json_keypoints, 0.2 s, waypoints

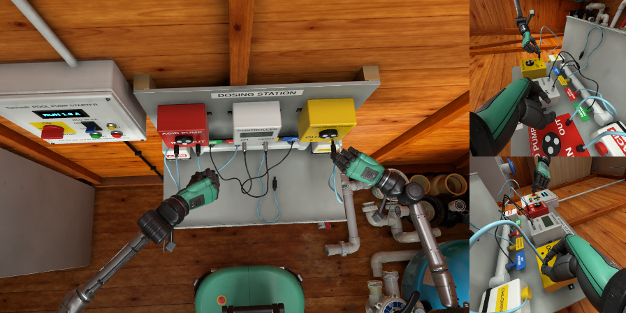R 579 -243 200, 70 37 -61, 6 82 57, 0, tips 14 37 124, 16 55 125, 7 44 66, -10 42 58, -22 41 53. L 524 146 260, 78 0 -63, 0 100 0, 10, tips 15 -29 124, 15 -65 125, 6 -43 74, -10 -40 66, -21 -39 59. Camera 333 77 1156, 26 -2 -97, -4 -100 1
{"right": {"points": [496.0, -288.3, 274.0, 578.7, -251.6, 194.6, 580.0, -235.2, 206.0], "thumb": [14.3, 36.5, 124.3], "index": [16.4, 54.7, 125.2], "middle": [6.9, 44.1, 65.9], "ring": [-10.3, 41.7, 58.4], "little": [-21.6, 40.7, 53.1]}, "left": {"points": [430.6, 145.0, 335.5, 523.6, 160.7, 259.8, 523.7, 130.4, 259.7], "thumb": [15.0, -28.9, 124.0], "index": [15.0, -65.1, 125.1], "middle": [6.4, -43.3, 74.0], "ring": [-9.8, -40.3, 66.1], "little": [-21.0, -38.7, 59.1]}}

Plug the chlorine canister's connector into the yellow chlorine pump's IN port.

{"right": {"points": [497.6, -288.3, 274.7, 580.4, -251.8, 195.3, 581.7, -235.4, 206.7], "thumb": [15.3, 45.5, 122.2], "index": [17.4, 47.7, 123.2], "middle": [6.9, 44.0, 65.4], "ring": [-10.5, 42.2, 57.8], "little": [-21.1, 40.7, 52.7]}, "left": {"points": [431.6, 145.9, 335.5, 524.5, 161.2, 259.6, 524.5, 130.5, 259.6], "thumb": [14.9, -28.9, 124.1], "index": [14.8, -64.6, 125.3], "middle": [6.3, -43.4, 74.2], "ring": [-9.8, -40.4, 65.6], "little": [-20.7, -38.7, 59.1]}}
